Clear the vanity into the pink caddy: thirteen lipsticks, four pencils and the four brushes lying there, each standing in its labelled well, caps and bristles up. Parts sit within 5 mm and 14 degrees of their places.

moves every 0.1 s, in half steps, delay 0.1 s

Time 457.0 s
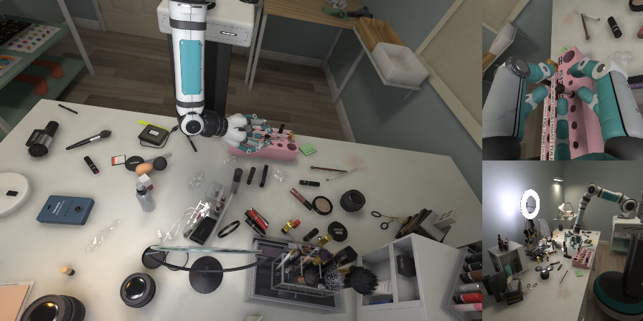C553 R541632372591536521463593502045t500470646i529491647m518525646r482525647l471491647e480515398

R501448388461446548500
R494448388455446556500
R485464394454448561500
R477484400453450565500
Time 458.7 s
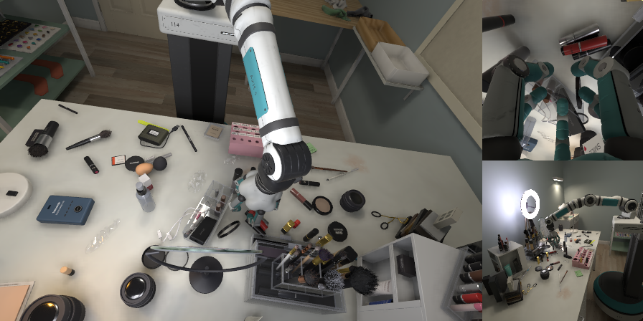C553 R528638314491599511449505414048t500468646i530490647m519526646r481526647l470491647e502536396

R514548525
R512558527
R507556520
R502550514
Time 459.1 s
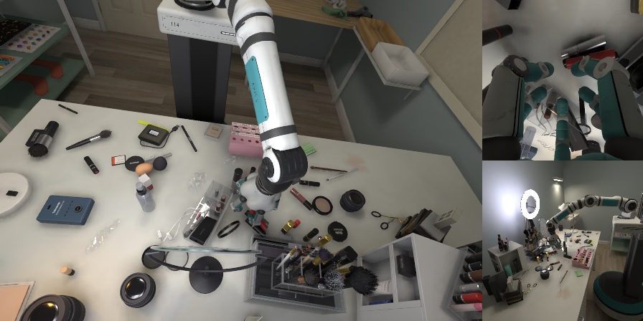C553 R531647318491599511448505414048t500468646i530490647m519526646r481526647l470491647e504538396

R498542509
R498522503
hold
hold
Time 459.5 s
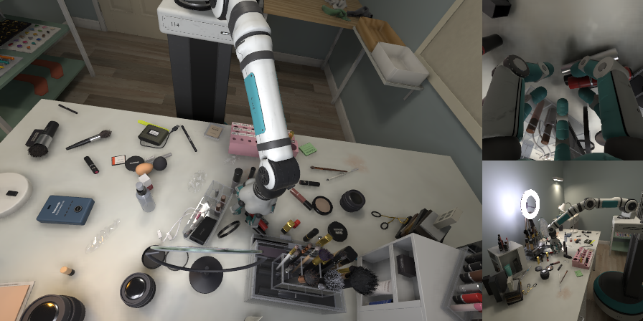C553 R531656319491599511449505414048t500468646i529490646m518526646r481526647l470491647e505543396

R498500503t500501500i500501500m500499500r501498500l502500500
Rt500505500i496502500m498497500r504496500l505501500
Rt500508500i493503500m496494500r505493500l508502500
Rt500510500i490504501m494492501r507491500l510503500
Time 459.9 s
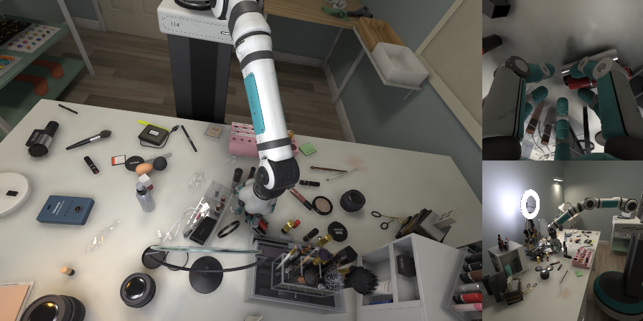C553 R531656319491599510449505414039t500472646i526491646m517523646r484522647l474491647e505543396

Rt500510500i491503501m494491501r503495500
Rt500505500i502500500m501501500r504495499l506502499
Rt500501500i499502499m499497499r501498499l502501499
Rt500501498i495504497m497493496r504495497l505502497
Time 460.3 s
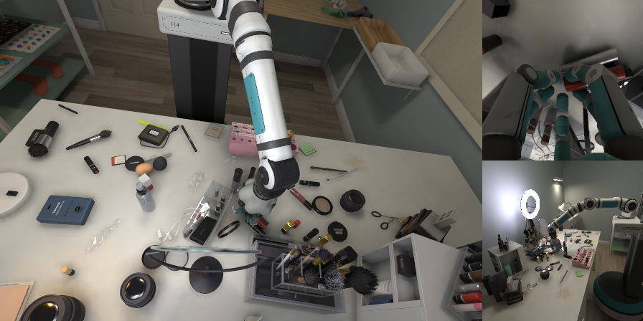C553 R531656319491599511449505414026t500481647i520491646m513521647r488516647l481494647e505543396

Rt500505496i489505495m494488494r506492495l508503495
Rt500507496i488506494m493487493r507491494l510503494
Rt500505498l507502496
Rm497490496l504501499
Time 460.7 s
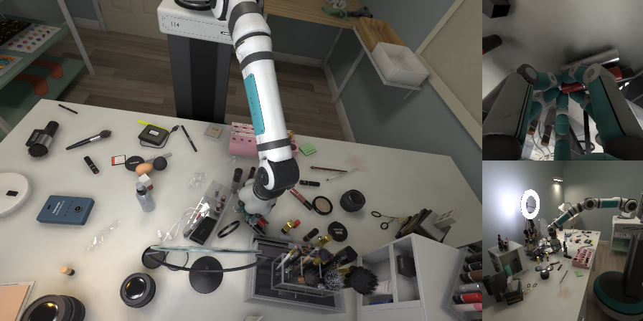C553 R531656319491599511449505414014t500486643i515490645m507517645r492510643l490496641e505543396

hold
hold
hold
R499482502m498490495
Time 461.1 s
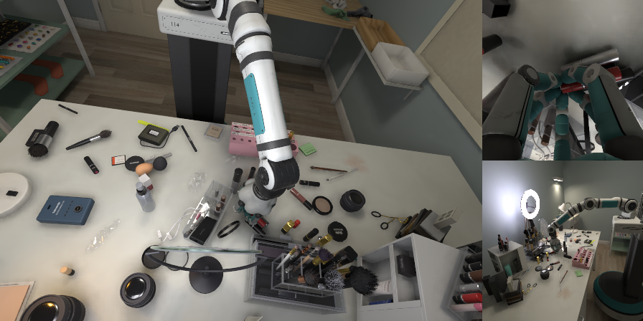C553 R531656319491599511449505414014t500486643i515490645m507517645r492510643l490496642e505543396

R500466503
R513462510500494497500r504497498
R531468518504488495500
R558474533507480490500
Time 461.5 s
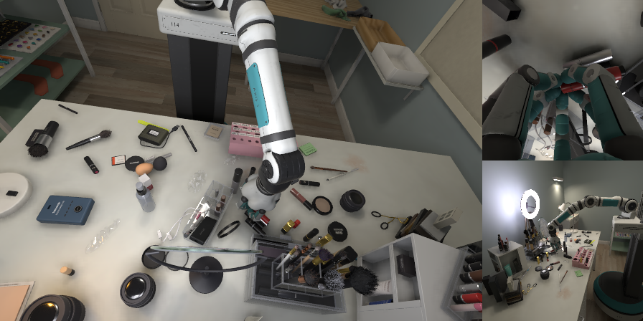C553 R533650321492599510451505413014t500486643i515490645m507516645r492510643l490496642e505538396

R581478549509472484500r504496497
R596478562509468482500
R600480570509464482500
R600484573508462483500
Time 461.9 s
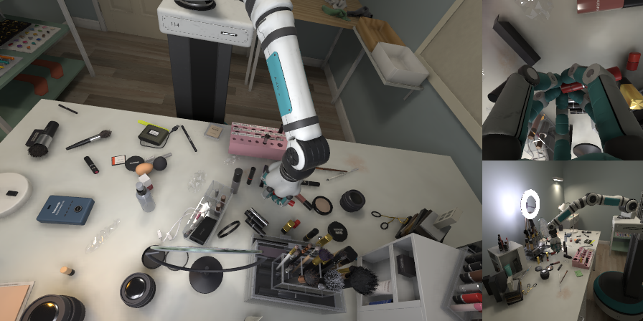C553 R552645332500599516473515405014t500486643i515490645m507516645r492510643l490496642e511533400

R599488575504462485500
R599496577498460489500
R598502579493458492500
R596508582488456496500
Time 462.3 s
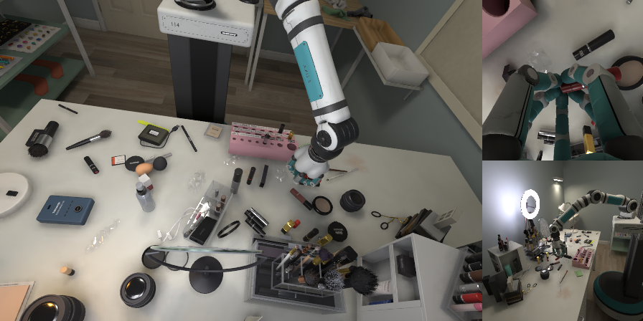C553 R575644349504598518505518402014t500486643i515490645m507516645r492510643l490496642e521529407

R592514584483454500500
R589516587483454500500
R589516587483458500500i494508496
R587518583486466499500
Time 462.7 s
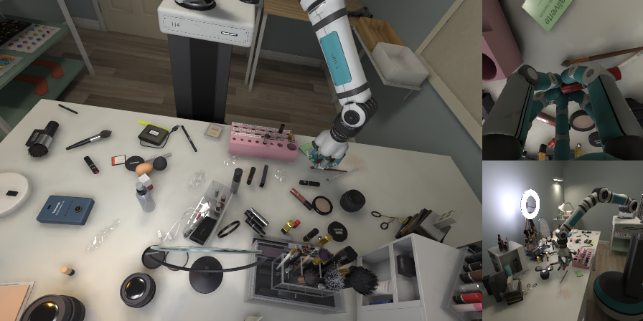C553 R596648367500600506538506408014t500486643i515490645m507516645r492510643l490496642e533526418

R579522577491474498500
R558528559494486498500
R537532538
R518528519
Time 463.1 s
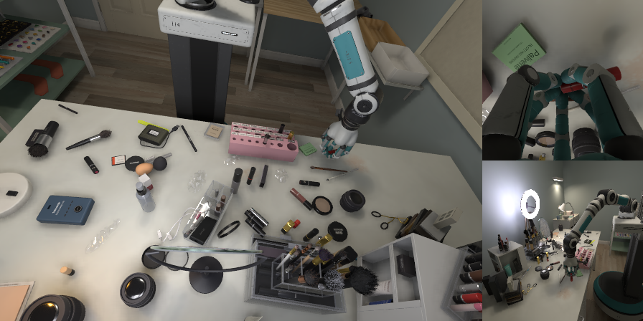C553 R612654382500600500553500415014t500486643i515490645m507516645r492510643l490496642e543530428

R504524505
R497522500i494509496
R497518500
R499508502
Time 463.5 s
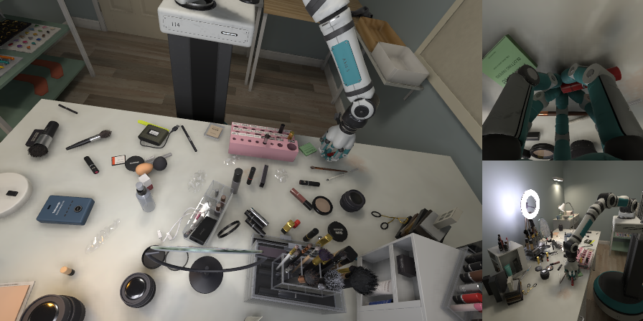C553 R613660383500600500552500415014t500486643i515490645m507516645r492510643l490496642e545535429

hold
Rr504497497
hold
Ri495505497m499493497r503498498l501501499
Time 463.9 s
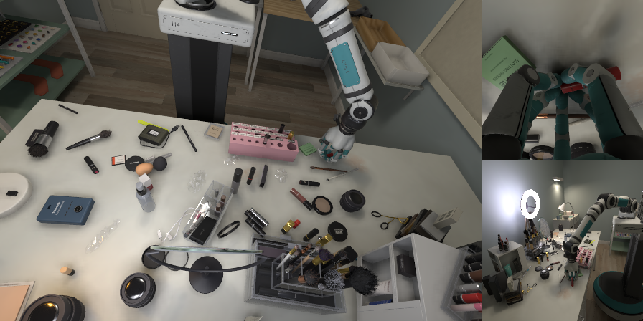C553 R613661383500600500552500415014t500486643i515490645m507516645r492510643l491496642e545536429

Rt500501500i498502499m500497499r501499500
Rt500499500i501500500m500501500r500500501l499500500
Rr500501500
Rt500499500i501500500m501500500r499501500l499499500
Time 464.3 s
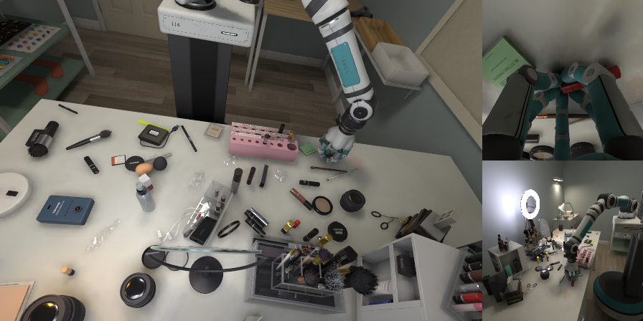C553 R613661383500600500552500415016t500485644i516489645m508518645r491511644l490496642e545536429

Rt500498500i501500500m501500500l499499500
Rt500497500i503500500m503502500r498502500l497499500
Rt500492501i509500500m507506500r495507501l490497502
Rt500488502i515500501m511510501r492512502l485496503
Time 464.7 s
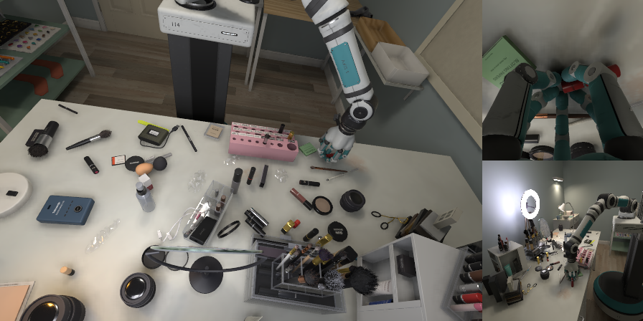C553 R613661383500600500552500415020t500482644i518488645m509519645r490512644l488495642e545536429

Rt500489502i514501501m510508501r493511502l486496503
Rt500493502i509501502r495508502l490497503
Rt500496501i505501501m504503501
Rt500496501i503501501m502501501l497499501
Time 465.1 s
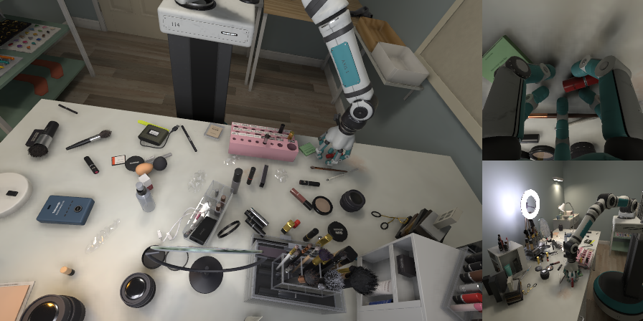C553 R613661383500600500552500415047t500470646i532490646m520528646r482524646l472491646e545536429

Rm499499501l497500501
Rm499498500r499502500
Rt500498501i501500501m498498500
Rt500500501m499498500r500501500l497500500
R496496502i500499501
R494478498i499499501l499499500
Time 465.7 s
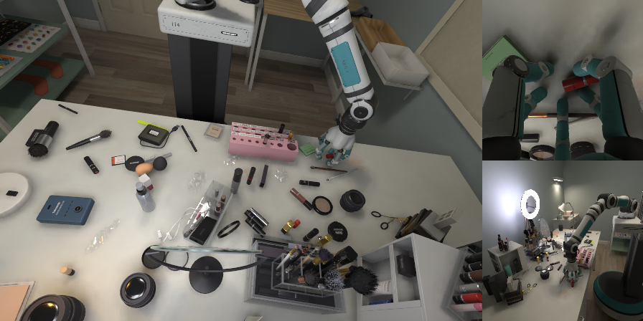C553 R613661383500600500552500415047t500468647i533491647m519526647r481526646l470491647e545536429

R492460491
R481456478501502498500t500500499i498500499l501500500
R469464464503504500500t500499499i499500499m501501500r499501500l499500500
R456468449503506502500t500497499i502499499m502503500r498503500l497499500
